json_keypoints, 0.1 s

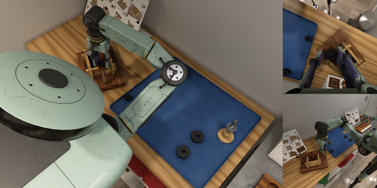R 486 312 196, 1 0 -100, -38 93 0, 41. Base. Camera 54 -348 1046, 42 39 -82, 70 -71 2
{"arm": {"points": [485.6, 311.5, 315.9, 498.0, 283.8, 195.8, 475.0, 340.1, 195.9]}, "base": [0.0, 0.0, 0.000]}

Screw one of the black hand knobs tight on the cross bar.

{"arm": {"points": [485.1, 311.7, 315.9, 509.9, 292.5, 196.1, 463.1, 331.4, 195.6]}, "base": [-0.2, 0.0, 0.000]}
